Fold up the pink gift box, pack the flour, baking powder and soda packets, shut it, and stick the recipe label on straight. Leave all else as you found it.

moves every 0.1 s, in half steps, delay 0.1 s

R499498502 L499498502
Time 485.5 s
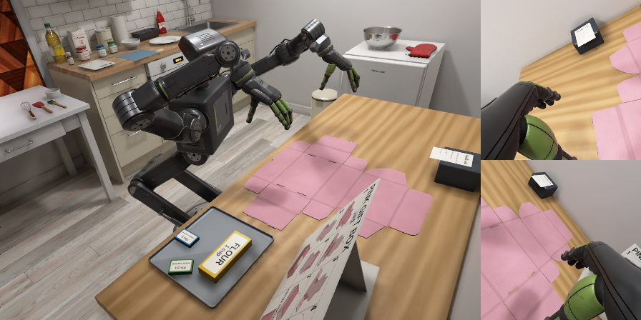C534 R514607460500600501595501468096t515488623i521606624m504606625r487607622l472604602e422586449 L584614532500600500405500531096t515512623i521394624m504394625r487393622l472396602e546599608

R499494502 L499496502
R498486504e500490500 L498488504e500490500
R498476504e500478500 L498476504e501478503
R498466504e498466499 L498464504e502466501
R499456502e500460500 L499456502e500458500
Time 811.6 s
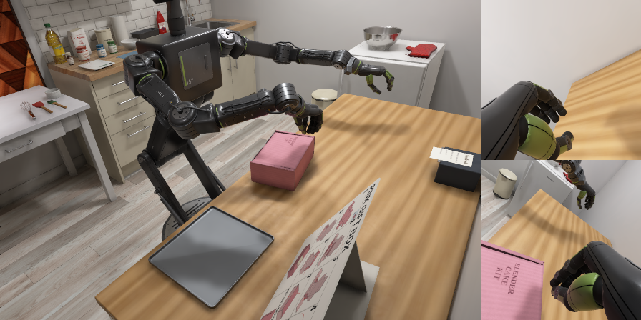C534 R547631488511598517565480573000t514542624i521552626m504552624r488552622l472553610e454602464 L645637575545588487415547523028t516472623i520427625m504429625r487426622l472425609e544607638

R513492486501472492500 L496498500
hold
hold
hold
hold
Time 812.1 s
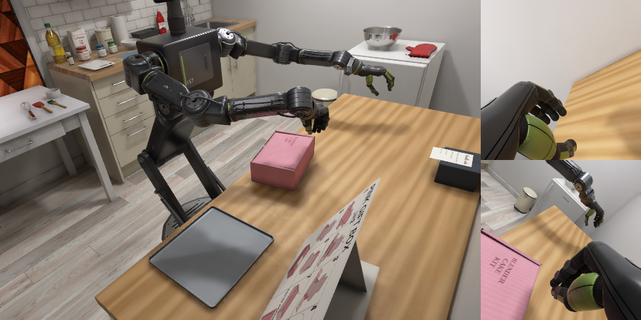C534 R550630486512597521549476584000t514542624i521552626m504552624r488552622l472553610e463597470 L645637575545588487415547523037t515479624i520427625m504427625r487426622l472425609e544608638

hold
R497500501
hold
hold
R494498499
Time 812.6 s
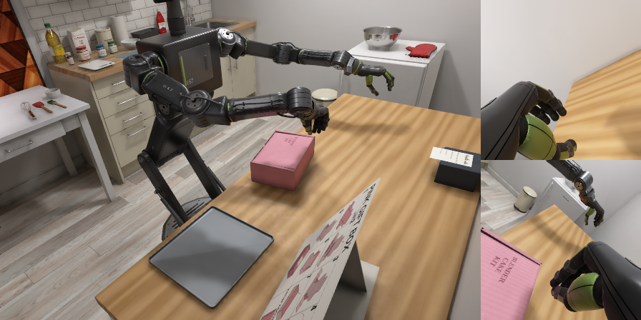C534 R550630485512597520549476584000t514542624i521552626m504552624r488552622l472553610e463597471 L645637575545588487415547523037t515479624i520427625m504427625r487426622l472425609e544608638

hold
R496498500
Ri500497499 B500501496
B501505485
B502511471
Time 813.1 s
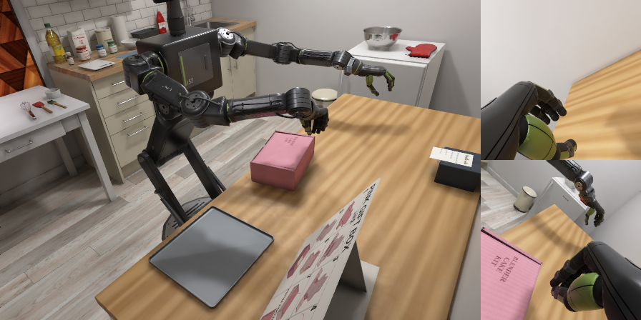C534 R549631485513597520550476583000t514542624i522552626m504552624r488552622l472553610e463597470 L645637573545588487415547524037t515479624i520427625m504427625r487426622l472425609e545608638

B503516458
B503519446
B504522437
B505525430
B506526427
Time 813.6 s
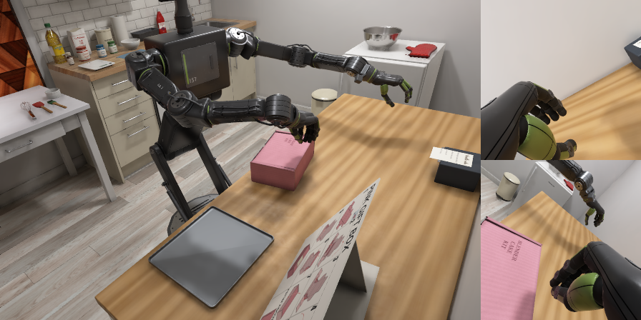C534 R539630470516597517565476572000t514542624i522552626m504552624r488552622l472553610e452597472 L649637539542588479421547540037t515479624i520427625m504427625r487426622l472425609e561608623

B505525427
B505525429
B505523435
B504520444
B503516455
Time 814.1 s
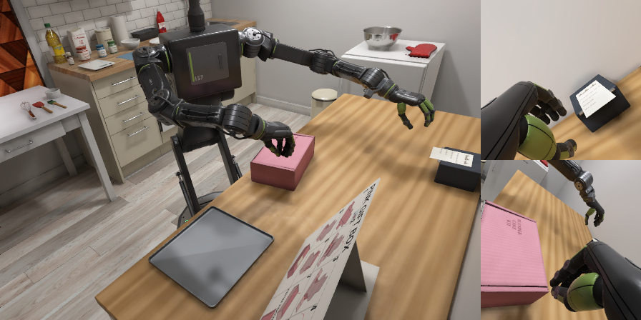C534 R520631454520597513581476553000t514542624i522552626m504552624r488552622l472553610e436597479 L644637492535588469434547559037t515479624i520427625m504427625r487426622l472425609e581608596

B502511467
B501506481
hold
hold
hold
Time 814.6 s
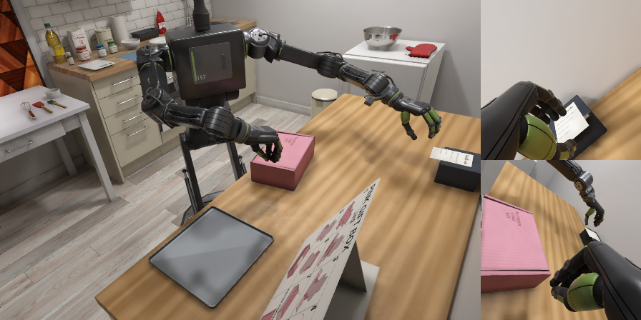C534 R512631450521597511586476546000t514542624i522552626m504552624r488552622l472553610e430598482 L640637477532588466439547564037t515479624i520427625m504427625r487426622l472425609e587608583

hold
hold
hold
hold
hold
L498508505491500492500
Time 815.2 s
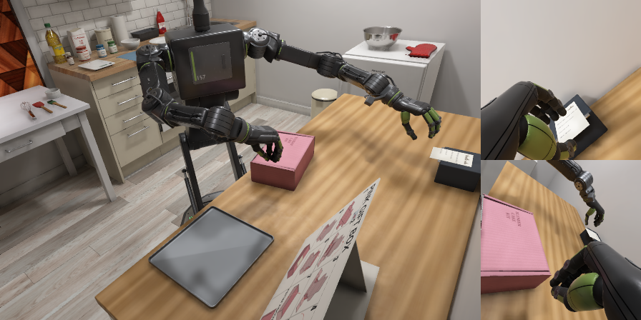C534 R513631450521597511586476546000t514542624i522552626m504552624r488552622l472553610e430597482 L640637477532588466439547564037t515479624i520427625m504427625r487426622l472425609e587608583

L499518506481500483500
L499524506478500480500
L498522505478500480500
L496522505479500478500
L496522505477500477500
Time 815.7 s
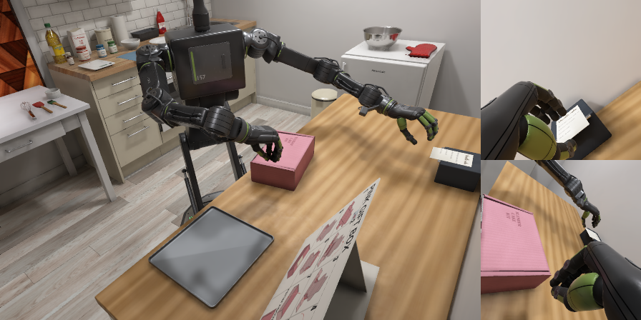C534 R513631450521597511586476546000t514542624i522552626m504552624r488552622l472553610e430597482 L641641478543577454447563556037t515479624i520427625m504427625r487426622l472425609e584617587

L498522505477500479500
L500520504478500480500
L506508501481500483500
L509508500488498488500
L513504499493498490500
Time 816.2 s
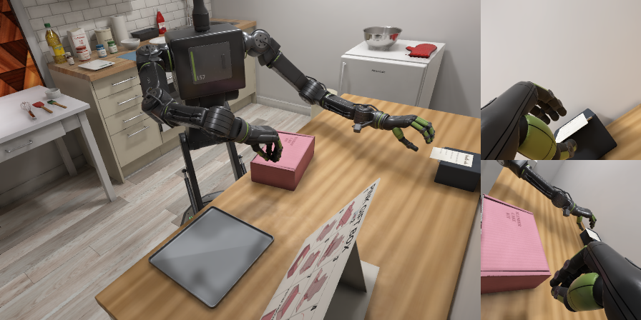C534 R512631450521597511586476546000t514542624i522552626m504552624r488552622l472553610e430597482 L642646478555557440461582542037t515479624i520427625m504427625r487426622l472425609e568638583

L519494502493498490500e422530404
L511504500492498492500e416512387
L498520495e436496402
L500516489
L513500490
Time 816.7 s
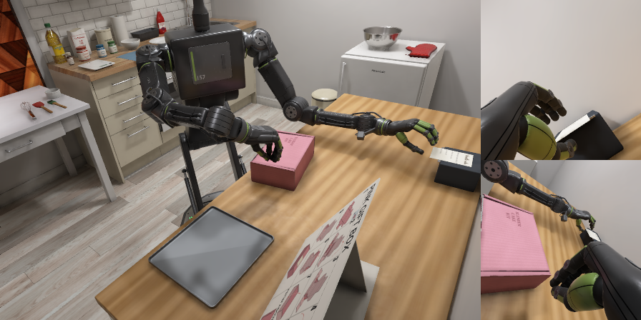C534 R512630450521597511586476546000t514542624i522552626m504552624r488552622l472553610e430597482 L645649476559550437466586537037t515479624i520427625m504427625r487426622l472425609e548644560

Rt501504499i499496498 L518494493
L521496492
R497498503i499496499 L519496491
Rt501503499i500497500 L510494491
hold
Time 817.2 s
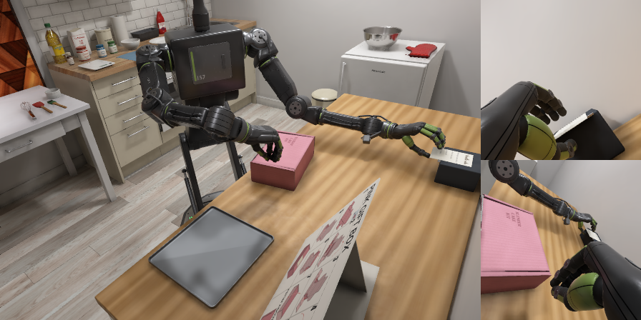C534 R513631450521597511586476546000t514543624i521552626m504552624r488552622l472553610e430597482 L650650473560550437466587536037t515479624i520427625m504427625r487426622l472425609e552638553

L499494502
hold
hold
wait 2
L497494503
hold
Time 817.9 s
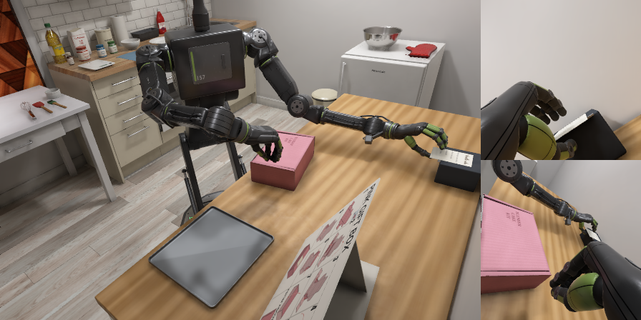C534 R512631450521597511586476546000t514542624i522551626m504552624r488552622l472553610e430598482 L651650472560550437465587536037t515479624i520427625m504427625r487426622l472425609e553637552

L497494503
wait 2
Lt500495500i501504500m500505500r500506500l500505500
hold
Li500504500m500505500r500506500l500505500
Ri500499499 Lt500496500i500504500m500505500r500506500l500505500
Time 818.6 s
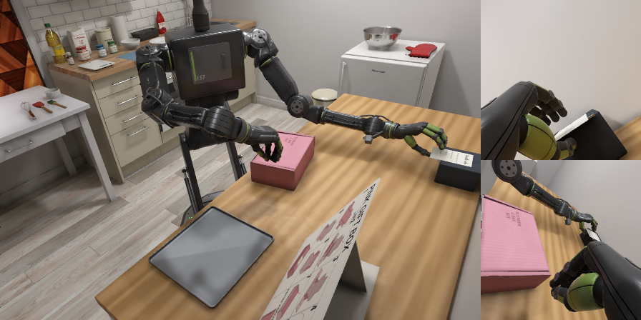C534 R513631450521597511586476546000t514542624i522551626m504552624r488552622l472553610e430598482 L651650472560550437465587536031t515476624i521430625m504430625r487430622l472428609e553637553

Rt501503498 Li500504500m500505500r500506500l500505500
Lt499497500i500504500m500505500r500506500l500505500
Lt499496500i500504500m500505500r500506500l500505500
Rt501504499 Li500504500m500505500r500506500l500505500
Lt500496500i500505500m500506500r500506500l500505500
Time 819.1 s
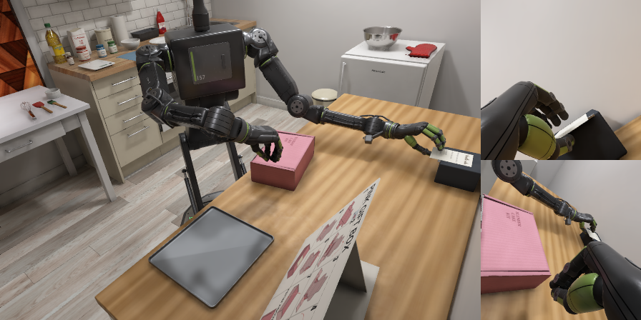C534 R513631450521597511586476546000t514540624i522549625m504552624r488552622l472553610e430598482 L651650472560550437465587536020t515471624i521436625m504438626r487439622l472435609e553637553

Lt500496500i500505500m500506500r500506500l500505500
Lt500496500i500505500m500506500r500506500l500505500
Ri500501500 Lt500496500i500505500m500506500l500505500
Lt500496500i500505500m500505500l500505500
Lt500496500i500505500l500504500
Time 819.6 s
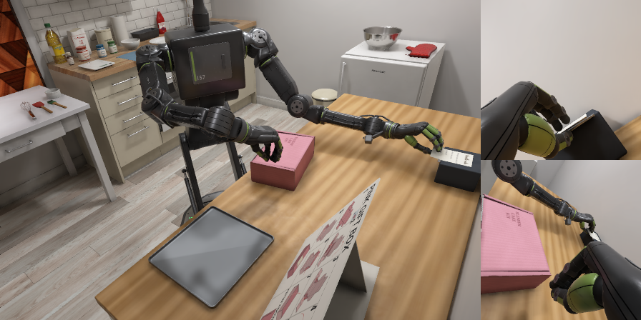C534 R513631450521597511586476546000t514540624i522549625m504552624r488552622l472553610e430598482 L651650472560550437465587536006t515465624i521443625m504446626r487448622l472443609e553637553

Lt500495500i500505500
Lt500499500i500501500m500502499r500504500l500504500
Rt501504498 Lt501494498i499502498m500504498l500504500
Ri500502500 Lt501489496i499505497m500505497
Lt501486494i499506497r501503498
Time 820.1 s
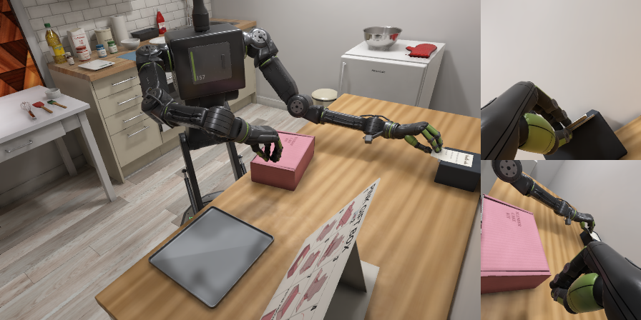C534 R512631450521597511586476546000t514540624i521549625m504552624r488552622l472553610e430598482 L651650472560550437466587536000t515463625i521448625m504449626r487451622l472449609e553637553

Lt501487495i500505498m501505497r501504498
Li500505498m501506497
Lr500503499e509500508
Ri501502500 Lm500506498
L490484509
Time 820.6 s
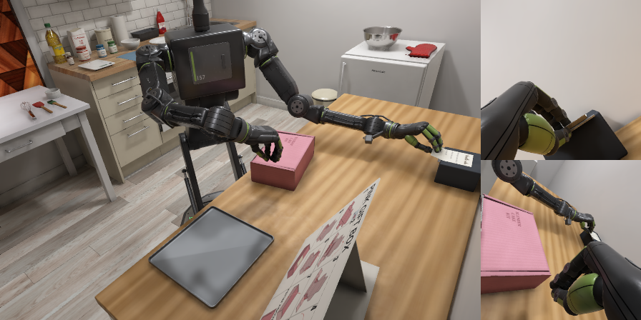C534 R513631450521597511586476546000t514540623i521549625m504552624r488552622l472553610e430597482 L651649472560550437466587536000t515461624i521449624m504449625r487452622l472451609e553637554

Rt501503499 L481468513e502526540
L475456517e512530562
L475452517e530518572
Ri500502500 L478452516
L476456516
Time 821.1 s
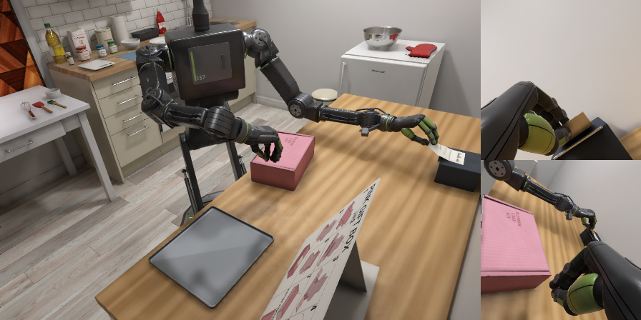C534 R512631450521597511586476546000t514540623i522549625m504552624r488552622l472553610e430598482 L647642475560550438465587536000t515460623i521448625m504451626r487454621l472451609e557643567

L471460516
L469462515500502500500
Rt501504499 L471462516
L473460517
L473460517
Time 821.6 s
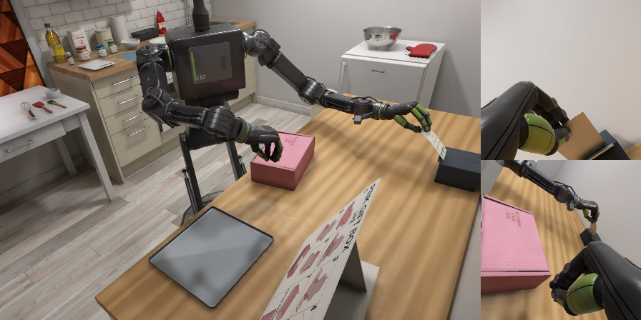C534 R513631450521597511586476546000t514540623i522549625m504552624r488552622l472553610e430598482 L641632479560550437465587536000t515460623i521448625m504451626r487454621l472451609e570636587

L473460517e523472532
L448470514e512484532
L419482510500498500500e497504527
L401490507e486518518
L398488508498496499500e480522511
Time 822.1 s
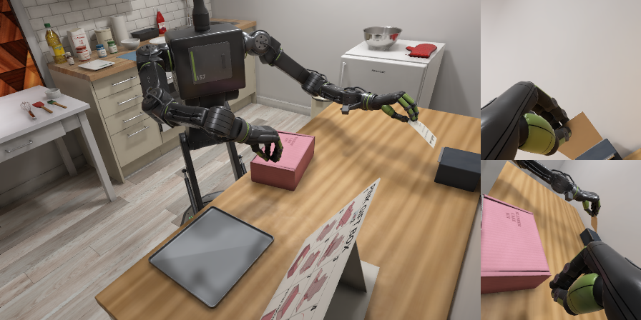C534 R513631450521597511586476546000t514540623i522549625m504552624r488552622l472553610e430597482 L629625483560550438465587536000t515460623i521448625m504451626r487454621l472451609e574632596

L398488508499496497500e477526503
L401490507499496497500t500489496m501505497e475528498
L401490507
L401488507498496499500
L401488507
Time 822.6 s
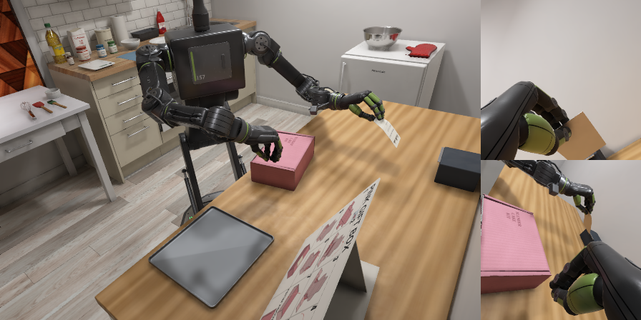C534 R512631450521597511586476546000t514540623i522549625m504552624r488552622l472553610e430597482 L602622485562549439465587534000t515460623i521448625m504451625r487454621l472451609e568639598

L399490506500496500500e462532477
L398492508e459532473
L400494509499496497500e453534473
L401496507
L401498507498498499500
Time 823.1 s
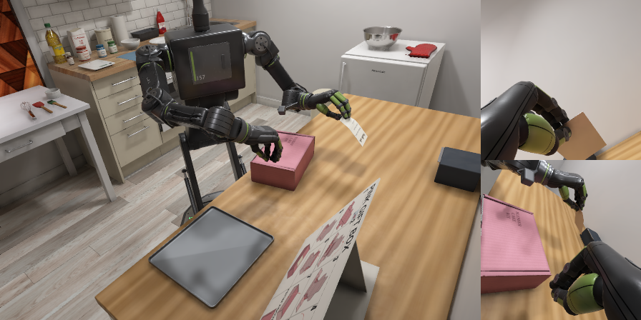C534 R512631450521597511586476546000t514540623i522549625m504552624r488552622l472553610e430597482 L575621487565548441464587533000t515460623i521448625m505451625r487454621l472451609e556649592

L401504507500496500500
L400506509500496500500e436528472
L400506509e437522474
L401506507498498499500e434520476
L403508508498496499500e443512471
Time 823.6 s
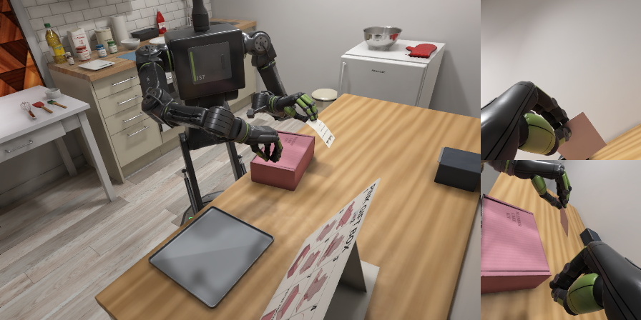C534 R512631450521597511586476546000t514540623i522549625m504552624r488552622l472553610e431597482 L549622489567548443464588531000t515460623i521448625m505451625r487454621l472451609e539657585

L403508508500496500500e464502462
L403508508501496498500e460500461
L405508506e444506469
L435504504500498500500e455506483
L474500504
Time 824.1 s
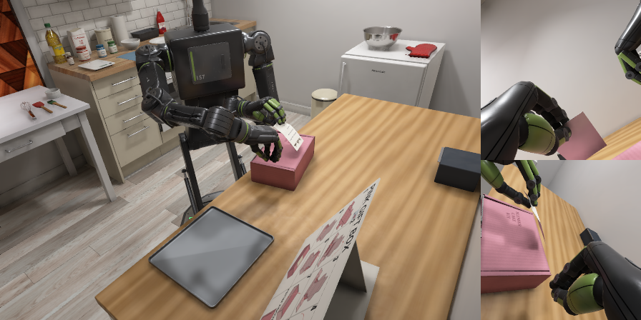C534 R512631450521597511586476546000t514540623i522549625m504552624r488552622l472553610e431597482 L522624491569547445464588529000t515460623i521448625m505451625r487454621l472451609e525659577

hold
hold
hold
hold
L500500500
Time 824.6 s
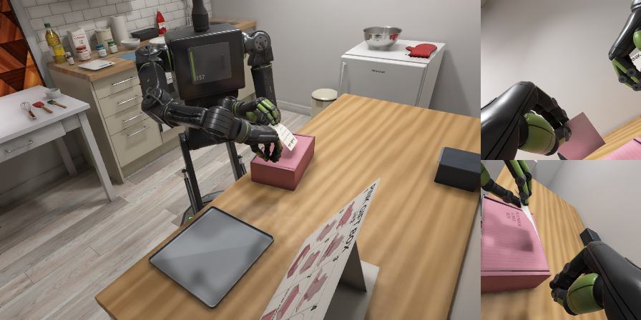C534 R512631450521597511586476546000t514540623i522549625m504552624r488552622l472553610e431597482 L519624491569547445463588529000t515460623i521448625m505451625r487454621l472451609e522659576

Rt500503499
L502500501t499490496m500506496
hold
Rt501503499
hold
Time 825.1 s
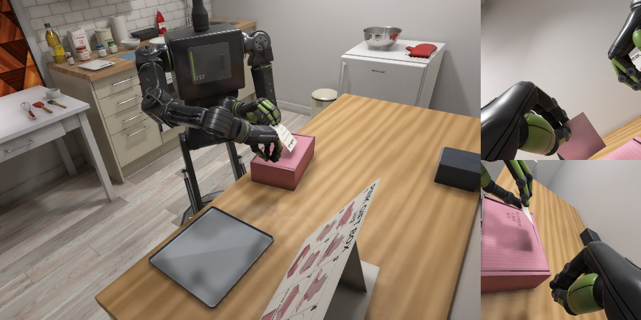C534 R512631450521597511586476546000t513540623i522549625m504552624r488552622l472553610e431597482 L520625491569547445463588529000t515460623i521448625m504451625r487454621l472451609e522659576

R502498505 L501502503500502500500
R507502514 L507512499503504499500
R514504523 L513522495503504497500
R515504526 L514524493503506497500
R515504526 L511522496503506499500
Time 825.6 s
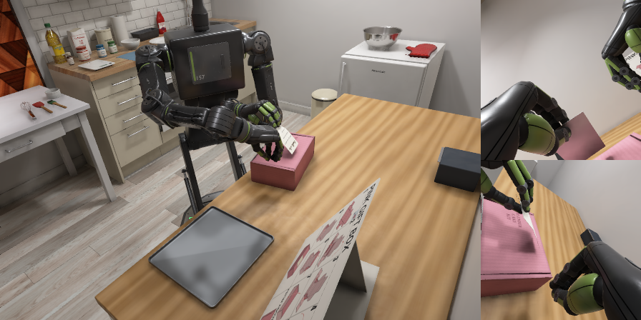C534 R514631452521597511586476546000t513540623i522549625m504552624r488552622l472553610e430599483 L521628490569547445465588531000t515460623i521448625m504451625r487454621l472451609e525659578

R515506526 L501520503
R515506526 L488520508
R515504526 L483520510
R513504525t501504499 L485520509
R515506526 L485520509
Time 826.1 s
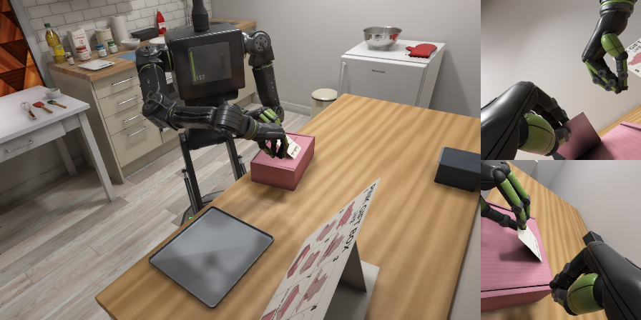C534 R518633459521597511586476546000t513540623i522549625m504552624r488552622l472553610e430602483 L520634491567548443466588533000t515460623i521448625m504451625r487454621l472451609e526659582

R516504524 L488522508
R515504526 L490522507
R515506526 L493520506
R516506524 L494518504
R514504523 L495518502
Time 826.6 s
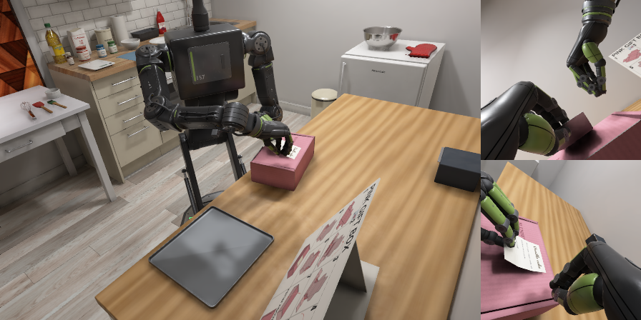C534 R522635465521597511586476546000t513540623i522549625m504552624r488552622l472553610e430605484 L518640492567547443466588533000t515460623i521448625m504451625r487454621l472451609e525660584

R513504525 L497514503
R512504523 L498510504
R507502514i500501500 L499504502
hold
hold
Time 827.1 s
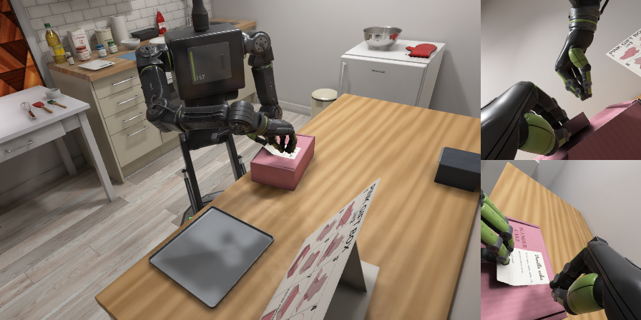C534 R526637470521597511586476546000t513540623i522549625m504552624r488552622l472553610e431607485 L517644492567548443466588533000t515460623i521448625m504451625r487454621l472451609e525660586

hold
hold
hold
R501496503
hold
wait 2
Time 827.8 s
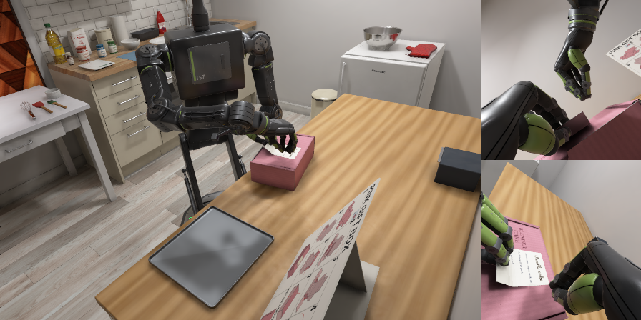C534 R526637470521597511586476546000t513540623i521549625m504552624r488552622l472553610e432607485 L517644492567548443466588533000t515460623i521448625m504451625r487454621l472451609e525660585

R509506519
R517514536
R523518543e506512507
R522518540e508510506
R521518542e509514508
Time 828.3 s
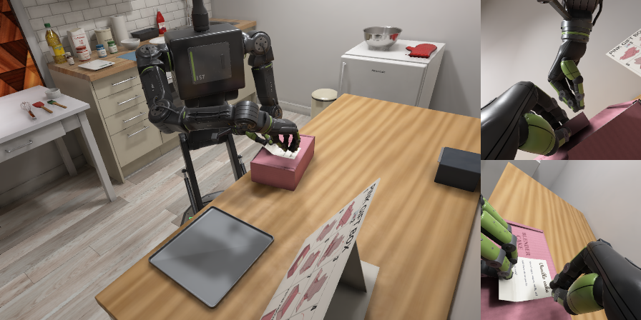C534 R530640477521597511586476546000t513540623i521549625m504552624r488551622l472553610e433609486 L517644492567548443466588533000t515460623i521448625m504451625r487454621l472451609e525660585

R520518539e509514508
R513518525
R502518510t501503499
R499518502
R497518501
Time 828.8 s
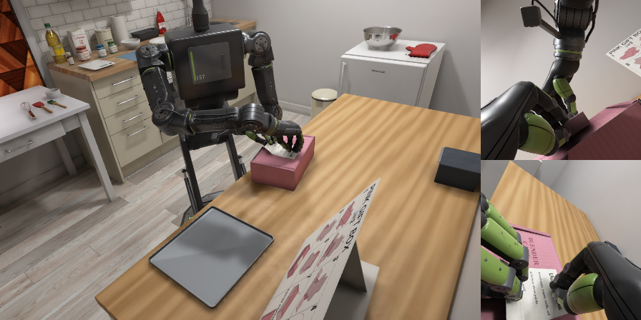C534 R534645483521597511586476546000t513540623i521549625m504552624r488551622l472553610e434612488 L517644492567548443466588533000t515460623i521448625m504451625r487454621l472451609e525660585

R499518502
R499524502t502514495i500496498m501497499
R499524502502498501500t504524488i499490494m501493497
Rt505528484i499486492m501492496
Rt505525486r501495498
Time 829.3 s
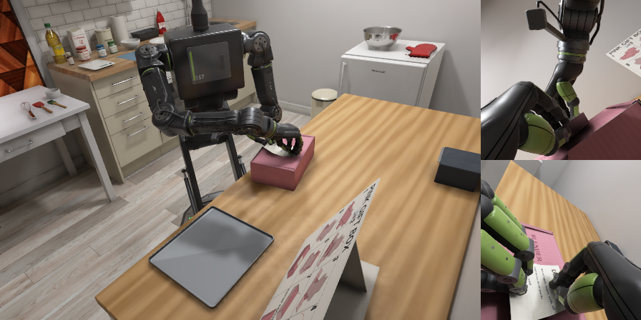C534 R533647483522597512585475546000t513546621i523548625m504552624r488552622l472553610e434613489 L517644492567547443466588533000t515460623i521448625m504451625r487454621l472451609e525660585

Rt505524487i499487493
Rt508525488i503486494 Lt498491497i500504499m500504498
Rr500499499 L499496502t499496499i500502500m500502499
L499492502t500501500i500499500m500499500r500499500l500499500
Rt509525487i502485493 L498490504t500503500i500497500m500497500r500497500l500497500
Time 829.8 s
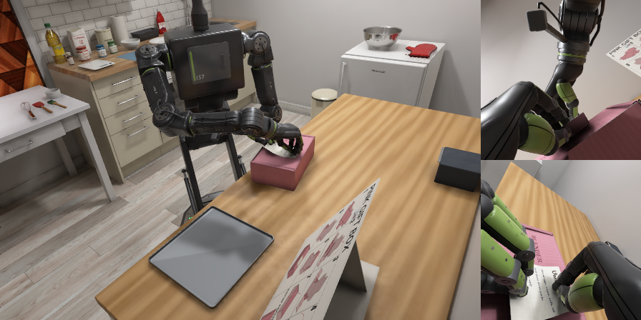C534 R533647483522597512585475546000t509547621i517548624m504553625r489547620l472553610e434614489 L517643492567547443466588533000t515461624i521448625m504450625r487454621l472451609e525660585

L494490504t500505500i500494500m500495500r500495500l500495500
R499518502t507520490i502489495m500492497r500501500 L488492508t500509500i500491500m500489500r499486500l499483501e497500497
Rt505510495i501494497m500495498r499502501 L482492512t500510500i500492500m500489500r500487501l500486500
Rt504502499i500499500m499498500r499503501 L477492514t500508499i500494500r501491500
Rt503494501i500504502m499500501r499503502 L472494514t501505500r501494500
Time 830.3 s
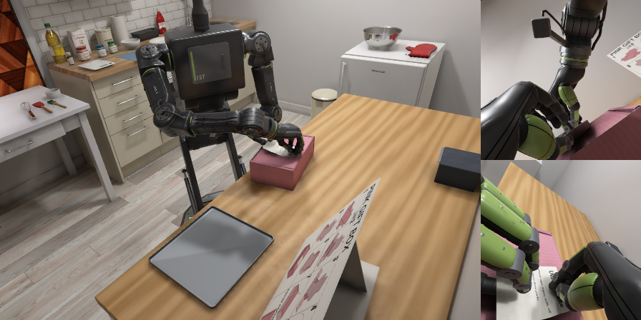C534 R534647484522597512585475547000t513549621i523546623m504553624r488548620l472553610e435614489 L516642493568547444466588533019t514473624i521439625m504439625r487441621l472435610e524660585

Rt502495501i500504502r500502501 L469494515r500496500
Rt503500500i500501500m500500501 L469494515t502500500
Rt504513495i499494497m501496499r501498499 L478496510t503499499m500499500
Rt506524489i498488494m501493497r501497498 Lt503498499
Rt506526487i497486493m501492496 Lt503497499
